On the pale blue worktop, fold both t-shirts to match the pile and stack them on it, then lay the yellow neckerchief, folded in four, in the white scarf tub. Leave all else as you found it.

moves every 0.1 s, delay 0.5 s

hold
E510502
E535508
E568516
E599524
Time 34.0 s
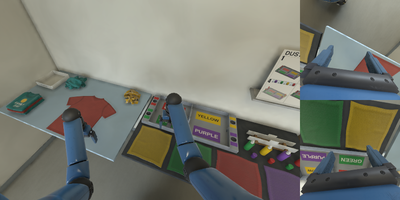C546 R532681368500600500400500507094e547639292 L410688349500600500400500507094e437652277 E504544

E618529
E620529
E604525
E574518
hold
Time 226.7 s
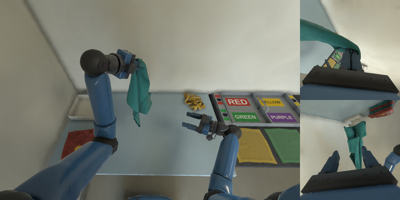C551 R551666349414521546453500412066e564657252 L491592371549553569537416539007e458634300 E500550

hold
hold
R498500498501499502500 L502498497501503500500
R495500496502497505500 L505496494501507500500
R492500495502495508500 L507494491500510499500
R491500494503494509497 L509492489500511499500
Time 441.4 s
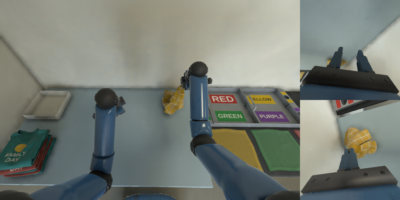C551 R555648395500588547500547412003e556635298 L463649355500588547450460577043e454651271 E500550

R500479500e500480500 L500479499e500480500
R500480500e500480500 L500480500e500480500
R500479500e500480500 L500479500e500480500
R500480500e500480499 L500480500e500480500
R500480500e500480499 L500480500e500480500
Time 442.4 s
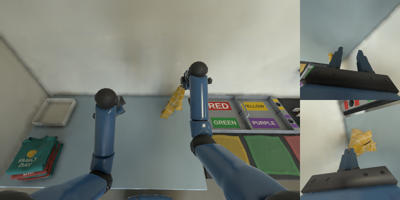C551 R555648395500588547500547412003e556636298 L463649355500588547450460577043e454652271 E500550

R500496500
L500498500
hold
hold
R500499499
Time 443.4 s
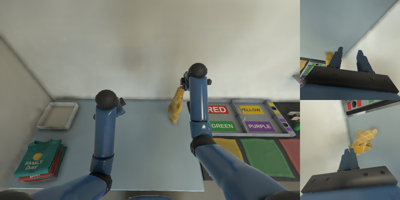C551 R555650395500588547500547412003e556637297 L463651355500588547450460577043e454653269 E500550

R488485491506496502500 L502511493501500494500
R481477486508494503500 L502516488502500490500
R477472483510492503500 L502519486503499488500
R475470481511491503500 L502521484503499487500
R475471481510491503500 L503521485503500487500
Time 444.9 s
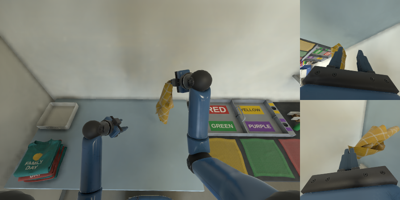C551 R531621377474565572516576437003e552645285 L466672342535576555435478573046e449658236 E500550

R478474483509492503500 L502518488502500489500
R481477485509493503500 L501515489502499490500
R486482489507495502500 L501511492502499492500
R490488493504497502500 L501507495501500495500
R495494496502498501500 L500503497
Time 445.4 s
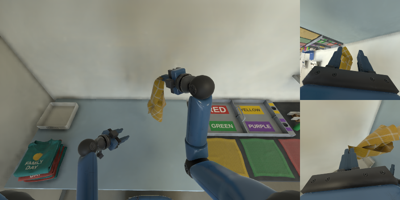C551 R516604366456546577520589459003e548647283 L467684333553560559430491571046e453656220 E500550

L500501499
hold
hold
hold
R500499500
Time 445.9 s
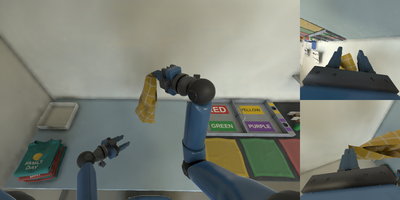C551 R508594360447534577519594472003e547647282 L468691329561550561429499571046e456655217 E500550

hold
hold
hold
hold
hold
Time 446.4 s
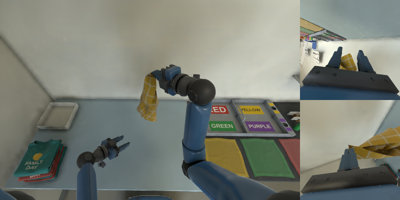C551 R508594359446534577520594472003e547647282 L468691329561550561429500571046e456655217 E500550

hold
hold
hold
hold
hold
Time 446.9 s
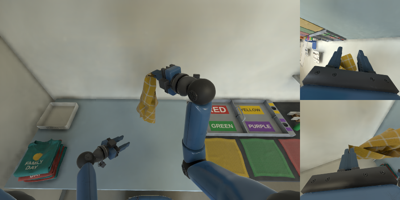C551 R508594359446534577520594472003e547647282 L468691329561550561429500571046e456655217 E500550

hold
hold
hold
hold
hold
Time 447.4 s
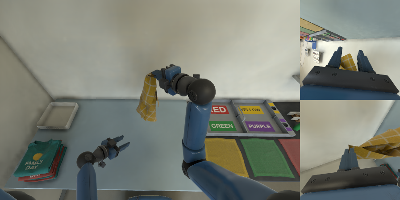C551 R508594359446534577520594472003e547647282 L468691329561550561429500571046e456655217 E500550

hold
hold
hold
hold
hold
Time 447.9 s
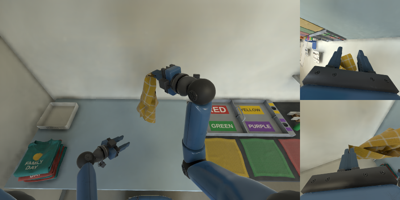C551 R508594359446534577520594472003e547647282 L468691329561550561429500571046e456655217 E500550

hold
hold
hold
hold
hold
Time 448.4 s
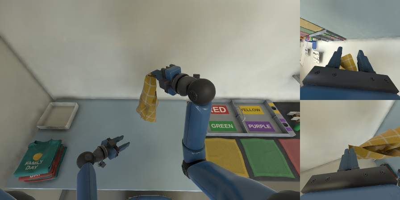C551 R508594359446534577520594472003e547647282 L468691329561550561429500571046e456655217 E500550

hold
hold
hold
hold
hold
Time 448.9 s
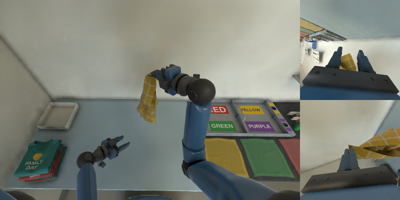C551 R508594359446534577520594472003e547647282 L468691329561550561429500571046e456655217 E500550

hold
hold
hold
hold
hold
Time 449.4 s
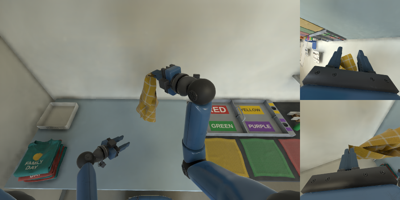C551 R508594359446534577520594472003e547647282 L468691329561550561429500571046e456655217 E500550

hold
hold
hold
L502493502502500498500
L504484504504500496500
L505476507506500494500
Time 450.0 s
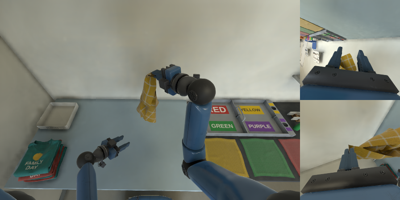C551 R508594359446534577520594472003e547647282 L468691329561550561429500571046e456655217 E500550

L506470509507500492500
L506467509508500492500
L507468509508500492500
L506471508507500493500
L505474507506500494500
L504480505505500495500
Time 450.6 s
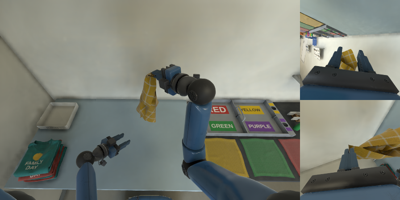C551 R508594359446534577520594472003e547647282 L470683331564541564429500571046e456655217 E500550

L503487503503500497500
L501494501502500498500
L500498500
hold
hold
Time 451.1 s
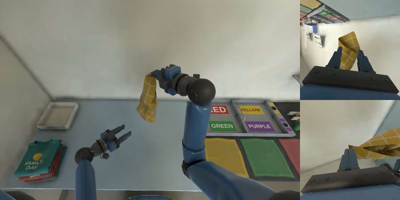C551 R508594359446534577520594472003e547647282 L473668335568525568429500571046e455655218 E500550

R500497499500499500500 L501501501501501498500
R499494498500497500500 L502502502502503496500
R499491498501495501500 L502502504504504495500
R499489498501494501500 L502502505505505493500
R499488498500494500500 L502502505505506492500
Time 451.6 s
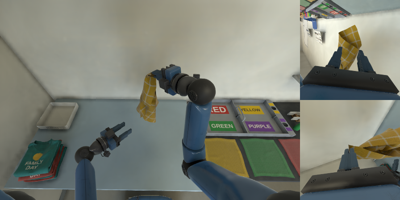C551 R508594359446534577520594472003e547647282 L473665336569520569429500571046e455655219 E500550

R498488497500494500500 L502503505505506492500
R498488497500494501500 L502503505505505492500
R499488497501494501500 L502502505505505492500
R499488496501494500500 L502503504505506492500
R499488496500494500500 L502503504505506492500
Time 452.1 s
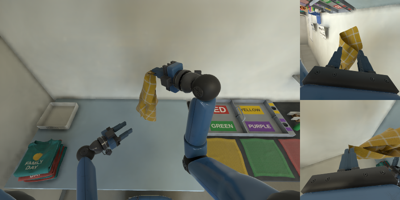C551 R507589359440533573521594474003e548645286 L474666338576509565435502576046e454656223 E500550

R499488497500494500500 L502502504505506492500
R499488497501494500500 L502502504505506493500
R499488497501494501500 L502503504505505493500
R499488497500494501500 L502503504505505492497
R499488497500494500500 L502503504505506492500
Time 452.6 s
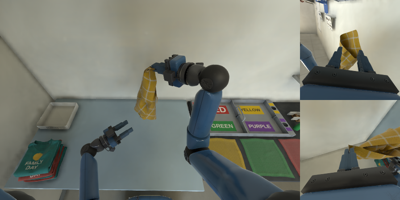C551 R507582357431532565523595477003e550639294 L475668341582489555445504583046e451658234 E500550

R499488497501495500500 L502503504505506492500
R499488497501495501500 L501503504505505492500
R499488497500494501500 L501503504505505493500
R499490497500494500500 L502502504504506494500
R499491497500495500500 L501502503503505494500
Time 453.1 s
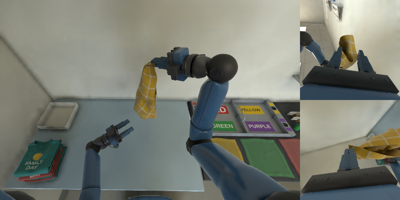C551 R506576355424532557525595481003e552634301 L476669343585471544455503589046e447658245 E500550

R500493498500497500500 L500501502503503495500
R500495498500498500500 L501501501502502497500
R500497498 L501500500501501499500
hold
hold
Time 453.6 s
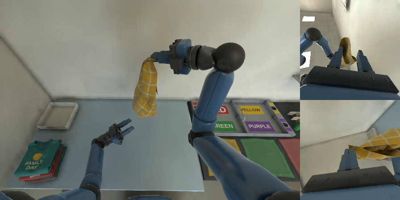C551 R505570353419531549527595484003e554629305 L477671345584456533464501593043e444656259 E500550

hold
hold
hold
hold
hold
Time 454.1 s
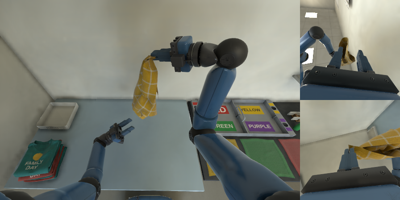C551 R505569353418531548527595484003e554628307 L477671346583453530466500594043e443655263 E500550

hold
L504497501498501499500
L509493501495503498500
L514490502493504497500
L517489503492505497500
L518488504492505497500
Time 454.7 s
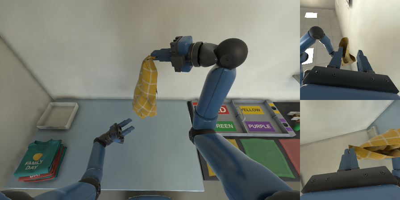C551 R505569353418531548527595484003e554628307 L477671345583453530466500594043e443655263 E500550

L519488504492504497500
L518489505
L517489506499501500500
L516490506
L514492505500500500500
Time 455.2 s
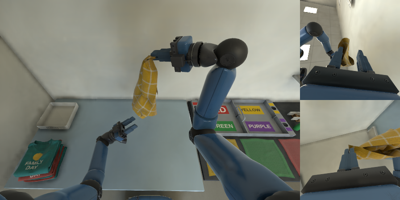C551 R505569353418531548527595484003e554628307 L483668347583453530472511595043e445655260 E500550

L511494504
L508496502
L503498501
hold
hold
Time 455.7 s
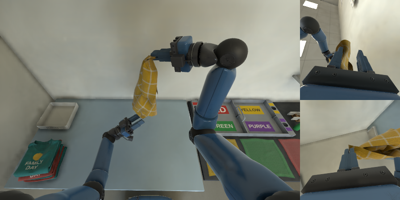C551 R505569353418531548527595484003e554628307 L494661350583453530476518595043e448656260 E500550

hold
L500500500500500500489
hold
hold
hold
L500499499500500500489
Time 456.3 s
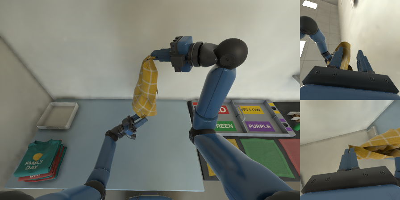C551 R505569353418531548527595484003e554628307 L496660351583453530476518595043e449656260 E500550

hold
L500500500
hold
L500500500500500500490
hold
hold
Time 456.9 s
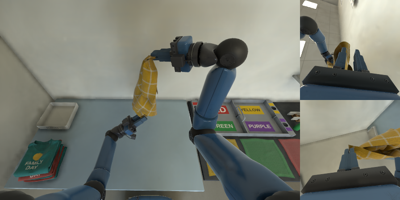C551 R505569353418531548527595484003e554628307 L496660351583453530476518595021e449656260 E500550

hold
L500499499500500500489
hold
L500500500
hold
